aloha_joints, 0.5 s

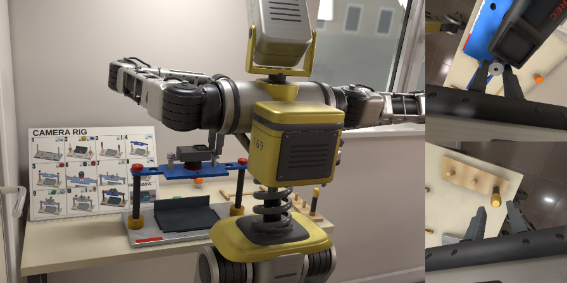R joints 99 90 -125 128 -107 70 101, 282 -359 148, 0 0 -100, -87 -50 0, 36. L joints 94 20 -94 114 -88 86 22, 336 18 262, 0 0 -100, 95 32 0, 25. Torso joints 477. Base. Camera -772 477 668, 88 -36 -30, -35 -93 8
[1.638, 0.352, -1.637, 1.995, -1.530, 1.505, 0.391, 0.23, 1.728, 1.575, -2.185, 2.232, -1.863, 1.215, 1.758, 0.33, 0.477, 0.000, 0.000, 0.000]

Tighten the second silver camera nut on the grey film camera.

[1.637, 0.348, -1.638, 1.988, -1.531, 1.506, -0.471, 0.18, 1.727, 1.573, -2.186, 2.230, -1.863, 1.213, 1.758, 0.33, 0.478, 0.000, 0.000, 0.000]
